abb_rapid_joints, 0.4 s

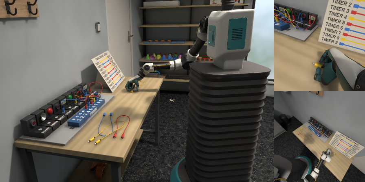R joints 9 35 77 51 -44 15, 500 -438 724, 15 40 -91, 93 -36 0, 11, tips 18 28 106, 17 66 108, 7 43 74, -10 40 66, -22 39 59. Torso joints 336. Base. Camera 597 1165 1307, -8 -94 -34, -100 10 -3
MoveAbsJ [9.0,35.2,76.8,50.9,-44.4,14.6], vmax, fine, tool0;
g_MoveTo 11.1;
Set_thumb [17.6,28.4,105.9];
Set_index [17.3,65.8,107.9];
Set_middle [6.6,43.2,74.0];
Set_ring [-9.9,40.3,65.9];
Set_little [-21.7,39.5,59.5];
Set_torso [336.1];
Set_base [0.0,0.0,0.0];

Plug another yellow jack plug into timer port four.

MoveAbsJ [9.6,34.3,74.8,51.0,-43.5,12.9], vmax, fine, tool0;
Set_thumb [17.6,27.9,106.3];
Set_index [17.2,65.6,107.9];
Set_middle [6.5,43.0,73.8];
Set_ring [-10.0,40.2,65.8];
Set_little [-21.5,39.5,59.6];
Set_base [0.0,0.1,0.0];
